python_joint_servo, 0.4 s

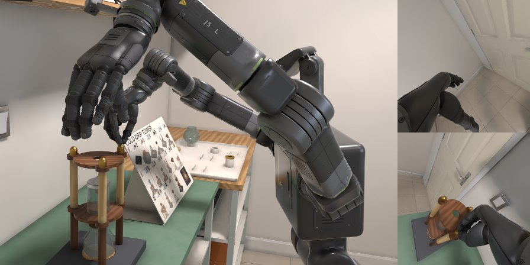R joints 120 14 -78 79 83 -81 40, 553 38 324, 4 1 -100, 89 46 3, 0, tips 15 39 124, 24 52 126, 6 51 125, -10 41 66, -21 39 59. L joints 150 40 -110 51 74 -109 55, 520 483 467, 0 0 -100, -47 -88 0, 96, tips 15 12 123, 21 -106 124, 4 -106 125, -13 -107 122, -28 -104 102. Torso joints 204. Base. Camera 404 1073 597, -5 -97 -23, -100 4 6
right.servo_j([2.097, 0.250, -1.363, 1.372, 1.453, -1.412, 0.693])
right.gripper.move(0.000)
right.move_thumb(0.015, 0.039, 0.124)
right.move_index(0.024, 0.052, 0.126)
right.move_middle(0.006, 0.051, 0.125)
right.move_ring(-0.010, 0.041, 0.066)
right.move_little(-0.021, 0.039, 0.059)
left.servo_j([2.615, 0.706, -1.921, 0.893, 1.295, -1.895, 0.953])
left.gripper.move(0.096)
left.move_thumb(0.015, 0.012, 0.123)
left.move_index(0.021, -0.106, 0.124)
left.move_middle(0.004, -0.106, 0.125)
left.move_ring(-0.013, -0.107, 0.122)
left.move_little(-0.028, -0.104, 0.102)
torso.move(0.204)
base.move(0.000, 0.000, 0.000)

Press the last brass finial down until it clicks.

right.servo_j([2.086, 0.255, -1.367, 1.387, 1.443, -1.405, 0.701])
right.move_thumb(0.016, 0.051, 0.121)
right.move_index(0.022, 0.045, 0.124)
right.move_middle(0.005, 0.045, 0.123)
right.move_ring(-0.010, 0.041, 0.063)
right.move_little(-0.021, 0.040, 0.057)
